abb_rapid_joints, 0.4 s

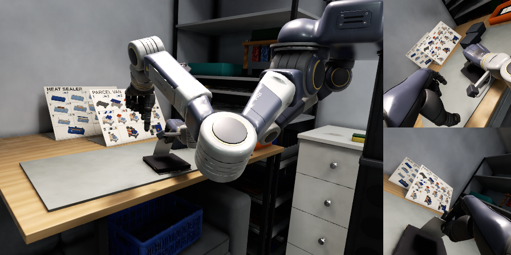R joints -43 51 -41 43 -51 -97 98, 561 131 112, 65 -29 -70, 60 -38 71, 0, tips 15 40 123, 17 52 125, 6 44 66, -10 42 58, -21 41 53. L joints 81 67 -61 102 89 -78 -24, 466 331 221, 14 -10 -99, -80 57 -17, 50, tips 15 -2 124, 15 -91 125, 6 -43 74, -10 -40 66, -21 -39 59. Torso joints 623. Base. Camera -106 856 363, 59 -78 -20, -79 -61 4
T_ROB_R: MoveAbsJ [-42.8,51.5,-40.7,43.3,-51.0,-96.5,97.8], vmax, fine, tool0;
T_ROB_R: g_MoveTo 0.0;
T_ROB_R: Set_thumb [15.4,40.1,123.3];
T_ROB_R: Set_index [16.6,52.1,125.0];
T_ROB_R: Set_middle [6.4,43.8,66.3];
T_ROB_R: Set_ring [-10.2,41.8,58.4];
T_ROB_R: Set_little [-21.5,41.1,53.1];
T_ROB_L: MoveAbsJ [81.3,66.8,-61.1,101.5,89.5,-78.0,-23.7], vmax, fine, tool0;
T_ROB_L: g_MoveTo 49.9;
T_ROB_L: Set_thumb [15.1,-2.4,124.3];
T_ROB_L: Set_index [14.7,-91.4,125.4];
T_ROB_L: Set_middle [6.1,-43.3,74.0];
T_ROB_L: Set_ring [-9.8,-40.3,65.7];
T_ROB_L: Set_little [-21.3,-38.7,59.2];
Set_torso [623.2];
Set_base [0.0,0.0,0.0];

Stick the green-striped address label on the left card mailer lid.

T_ROB_R: MoveAbsJ [-43.7,50.0,-40.9,42.2,-51.2,-96.1,100.0], vmax, fine, tool0;
T_ROB_R: Set_thumb [15.7,42.8,122.4];
T_ROB_R: Set_index [17.6,48.2,123.1];
T_ROB_R: Set_middle [6.4,43.7,66.4];
T_ROB_R: Set_ring [-10.5,42.1,57.3];
T_ROB_R: Set_little [-20.9,41.2,53.4];
T_ROB_L: g_MoveTo 50.1;
T_ROB_L: Set_thumb [15.0,-2.5,124.3];
T_ROB_L: Set_middle [6.1,-43.3,74.1];
T_ROB_L: Set_ring [-9.9,-40.4,65.6];
T_ROB_L: Set_little [-21.0,-38.7,59.2];
